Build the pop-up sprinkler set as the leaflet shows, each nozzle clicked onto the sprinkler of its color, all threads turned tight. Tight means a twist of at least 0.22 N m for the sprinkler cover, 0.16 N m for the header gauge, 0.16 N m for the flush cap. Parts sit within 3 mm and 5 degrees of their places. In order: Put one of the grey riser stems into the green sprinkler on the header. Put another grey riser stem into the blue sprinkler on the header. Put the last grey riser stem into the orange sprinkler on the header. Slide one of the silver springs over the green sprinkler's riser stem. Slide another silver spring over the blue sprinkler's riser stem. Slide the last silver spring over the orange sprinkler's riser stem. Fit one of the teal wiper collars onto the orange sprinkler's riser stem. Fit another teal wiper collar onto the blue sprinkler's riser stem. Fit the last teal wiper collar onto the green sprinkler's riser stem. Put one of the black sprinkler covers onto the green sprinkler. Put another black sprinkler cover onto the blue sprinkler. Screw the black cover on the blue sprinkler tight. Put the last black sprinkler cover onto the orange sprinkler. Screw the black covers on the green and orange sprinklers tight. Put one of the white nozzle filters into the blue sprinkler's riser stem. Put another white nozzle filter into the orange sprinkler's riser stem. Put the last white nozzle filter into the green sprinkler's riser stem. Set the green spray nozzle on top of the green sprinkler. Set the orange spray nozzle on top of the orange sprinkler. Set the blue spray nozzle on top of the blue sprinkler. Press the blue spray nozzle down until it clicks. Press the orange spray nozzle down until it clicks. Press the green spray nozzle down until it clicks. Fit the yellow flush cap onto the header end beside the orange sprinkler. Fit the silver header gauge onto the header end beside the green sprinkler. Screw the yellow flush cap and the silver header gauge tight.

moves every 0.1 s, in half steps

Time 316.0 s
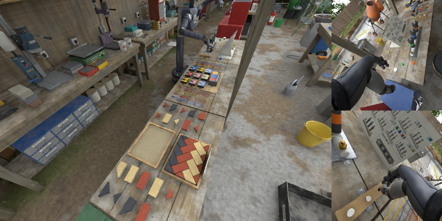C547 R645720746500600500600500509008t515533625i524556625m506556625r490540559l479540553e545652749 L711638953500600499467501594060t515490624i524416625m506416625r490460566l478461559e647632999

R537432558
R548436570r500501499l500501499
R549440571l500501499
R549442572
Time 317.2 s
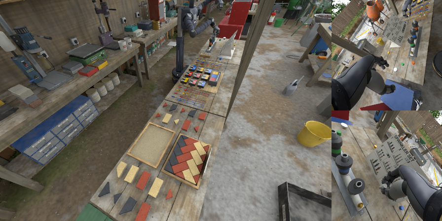C547 R671684797500600500600500509008t515533625i524556625m506556625r490543556l478541551e585663751 L711638953500600499467501594060t515490624i524416625m506416625r490460566l478461559e647632999

R513466598i498494498m500495498
R508470598t501511497
R507474595t501512497i498493498m500494498
R506482588t501513496m500494497
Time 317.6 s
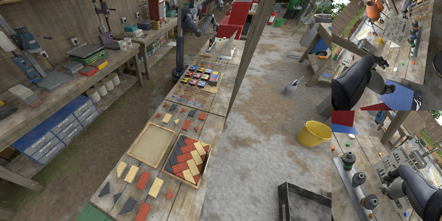C547 R673677819500600500600500509008t515533625i524556626m506556625r490543556l478541551e604663758 L711638953500600499467501594060t515490624i524416625m506416625r490460566l478461559e647632999

R505492577
R502506554
R502516534
R499514517
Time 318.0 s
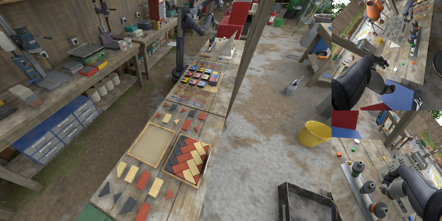C547 R674678832500600500600500509008t515534625i524556626m507556625r490543556l478541551e614664765 L712638953500600499467501594060t515490624i524416625m506416625r490460566l478461559e647632999

hold
hold
R501500498
R502502501
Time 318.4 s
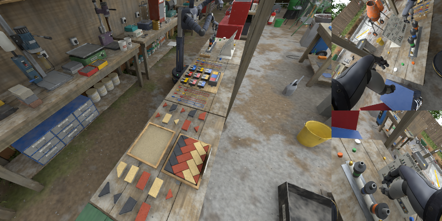C547 R674679833500600500600500509008t515534625i524556626m507556625r490543556l478541551e614665766 L711638953500600499467501594060t515490624i524416625m506416625r490460566l478461559e647632999

R503506512501500498500
R504510521
R504514521
R502514514
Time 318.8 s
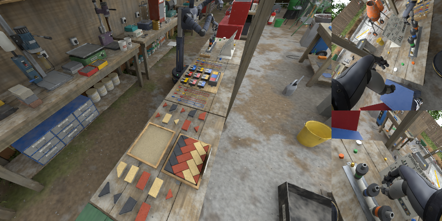C547 R675681837500600501600499509008t515534625i524556626m507556625r490543556l478541551e616666768 L712638953500600499467501594060t515490624i524416625m506416625r490460566l478461559e647632999

R501514507
R499514502
R500514500
R500516500
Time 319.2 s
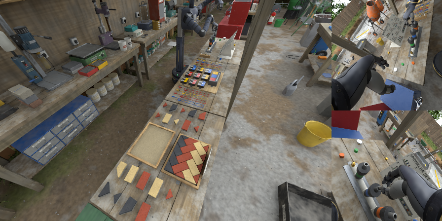C547 R675684837500600501600499509008t515534625i524556626m507556625r490543556l478541551e616668769 L711638953500600499467501594060t515490624i524416625m506416625r490460566l478461559e647632999

R500530500
R500540500
R499532497e486510496
R499514497
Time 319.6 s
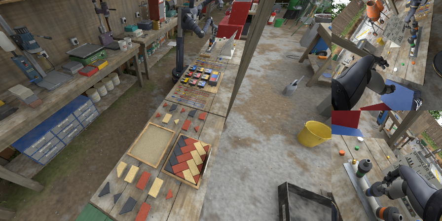C547 R675691837500600501600500509008t515534625i524556626m507556625r490543556l478541551e613671768 L712638953500600499467501594060t515490624i524416625m506416625r490460566l478461559e647632999

R501504498
hold
hold
Rt501509498i499494498m499495498
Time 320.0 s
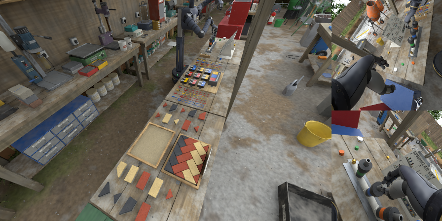C547 R675691837501600501600499509008t515534625i524556626m507556625r490543556l478541551e613671768 L711638953500600499467501594060t515490624i524416625m506416625r490460566l478461559e646631999

Rt500503499i500498499m500498499
Rt500499500i500501500m500501500
Rt500498500i500503500m500503500
Rt500497500i499504500m500504500
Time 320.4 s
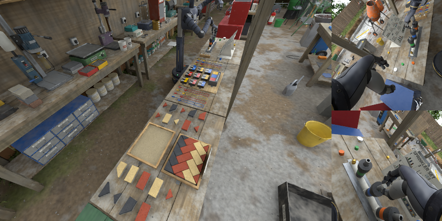C547 R675691837501600501600499509012t515531625i524558626m506558625r490543556l478541551e613671768 L711638953500600499467501594060t515490624i524416625m506416625r490460566l478461559e646631999

Rt500496500i499504500m500504500
Rt500495500i500507500m500507500r500498503l500500503
Rt500498500r501497504l500499503
Rr500498506l501498506
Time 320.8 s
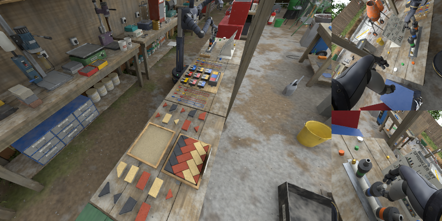C547 R675691837501600501600499509023t515527625i524565626m506565625r490540560l478541554e613671768 L711638953500600499467501594060t515490624i524416625m506416625r490460566l478461559e646631999

Ri500501500m500501500
Rt500501500l500500503
Rr500500502l500500502
R500496500r500500502l500500502
R498480499r500500502
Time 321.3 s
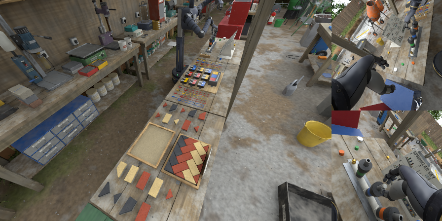C547 R675691837501600501600499509023t515528625i524566626m506566625r490540564l478539558e613671768 L711638953500600499467501594060t515490624i524416625m506416625r490460566l478461559e646631999

R497466497t500497500i500503500m500503500r500500502
R488466479498500499500
R478472457498498499500i500502500
R467482432
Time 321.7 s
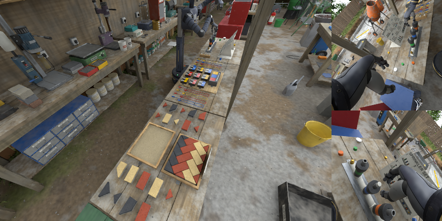C547 R673684833501600500600499510028t515525625i524568626m506568625r490540566l478539559e611667765 L712638953500600499467501594060t515490624i524416625m506416625r490460566l478461559e646631999

R458492413502496501500
R454502407
R454506407500496500500
R455510410
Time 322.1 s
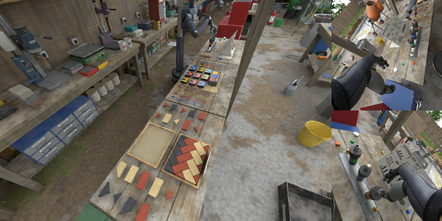C547 R663684813501600500599499512029t515525625i524568626m506569625r490540566l478539559e588664753 L711638953500600499467501594060t515490624i524416625m506416625r490460566l478461559e646631999

R457516410499496502500
R457524410499496502500e381462477
R459530411500496500500e384454485
R459538416500496500500
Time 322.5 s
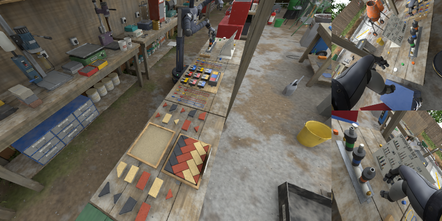C547 R654689793501600500599499515029t515525625i524568626m506569625r490540566l478539559e562656747 L711638953500600499467501594060t515490624i524416625m506416625r490460566l478461559e646631999

R460546418
R463554422500496500500
R465562427
R467564428500496500500
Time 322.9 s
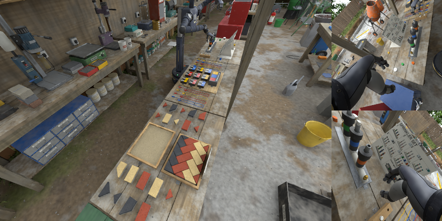C547 R645700776501600500598499518029t515525625i524568626m506569625r490540566l478539559e545647749 L711638953500600499467501594060t515490624i524416625m506416625r490460566l478461559e647632999

R465562427
R464562429500496500500
R468560431
R471554439499498502500
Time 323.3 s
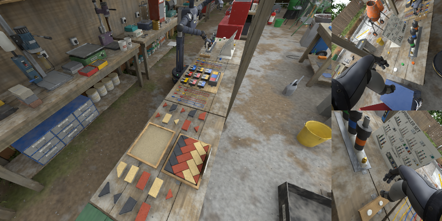C547 R638714760501600501598499521029t515525625i524568626m506569625r490540566l478539559e539643750 L711638953500600499467501594060t515490624i524416625m506416625r490460566l478461559e647632999

R474548446497498501500
R479540455498496499500
R483530464
R491516481
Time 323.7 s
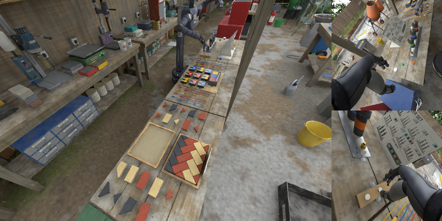C547 R633723750501600500597499523029t515525625i524568626m506569625r490540566l478539559e538643750 L711638953500600499467501594060t515490624i524416625m506416625r490460566l478461559e647632999

R496506494
hold
hold
R501508503501500503500
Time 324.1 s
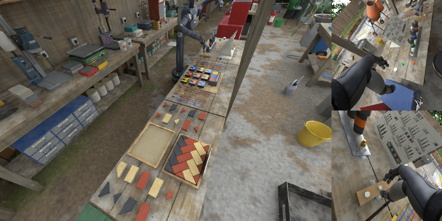C547 R633724749501600500597499523029t515525625i524568626m506569625r490540566l478539559e538643750 L711638953500600499467501594060t515490624i524416625m506416625r490460566l478461559e647632999

R501518503
R500526500
R498530499
R499526502
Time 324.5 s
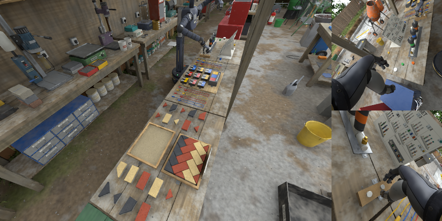C547 R633729749499600500597500523029t515525625i524568626m506569625r490540566l478539559e539646750 L711638953500600499467501594060t515490624i524416625m506416625r490460566l478461559e647632999

R500518500t500507500i500495500m500496500
R500510500i500494500m500495500
R500506500t500507500i500494500m500495500
Rt500507499i500494500m500495500
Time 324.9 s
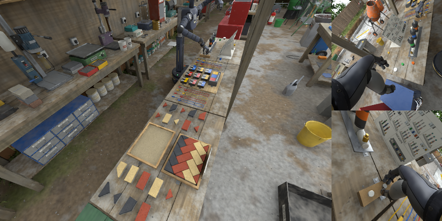C547 R632731749500600500597500523019t515529625i524563626m506564625r490540566l478539559e540647750 L711638953500600499467501594060t515490624i524416625m506416625r490460566l478461559e647632999

Rt500508499i500494500m500495500
Rt500508499i500493500m500495500
Ri500493500m500495500
Rt500501499i500499499m500494500
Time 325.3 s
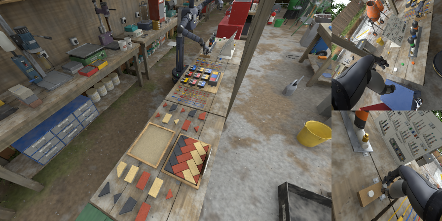C547 R633731749500600500597500523010t515533625i524557627m506559626r490540566l478539559e540647750 L711638953500600499467501594060t515490624i524416625m506416625r490460566l478461559e647632999

Rt500505498i500496498m500499499
Rt501510497i499494498m500498498r500500499
Rt501515496i499493498m500497498r500500497l501500498
Rt502516496i498492498m499495498
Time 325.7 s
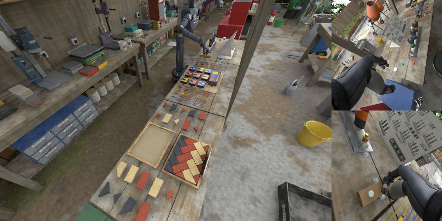C547 R633731749500600500597500523008t515534625i525556626m507558625r490540565l479539559e540647750 L711638953500600499467501594060t515490624i524416625m506416625r490460566l478461559e647632999

Rr500500497l501500497
R499502502r500500497
R499486502i498492497l501500498
R501466503i498491497r500500497l500500498
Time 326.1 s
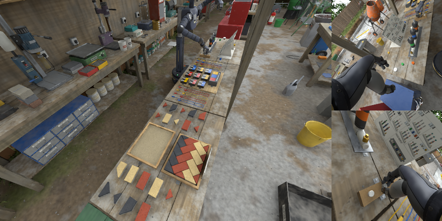C547 R632730749500600500597500523007t515535625i525557627m506557625r490540561l479540556e540647750 L711638953500600499467501594060t515490624i524416625m506416625r490460566l478461559e647632999

R505444504 L500500500
R507432514r500501497l500500498
R515430535
R525432555i497490496r500501498l500501498
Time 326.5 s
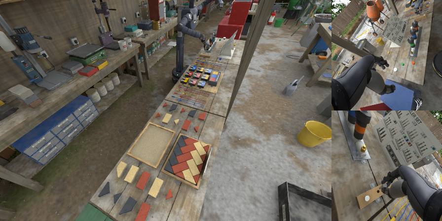C547 R634717753500600500597500523007t515535625i525557627m506557625r490541558l479540553e537641750 L711638953500600499467501594060t515490624i524416625m506416625r490460566l478461559e647632999

R533434568
R537438574
R536442576r500501499l500501499
R536442576
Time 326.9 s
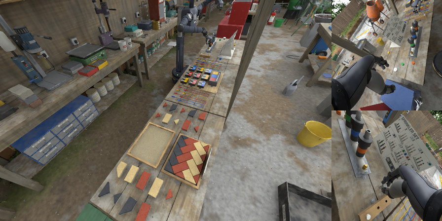C547 R642703769500600500597500523007t514535625i525556626m506557625r490541557l478541552e541644749 L711638953500600499467501594060t515490624i524416625m506416625r490460566l478461559e647632999

R536444576e551530490
R537444574r499501499e561532490
R537442574 Le502504501
R536444576
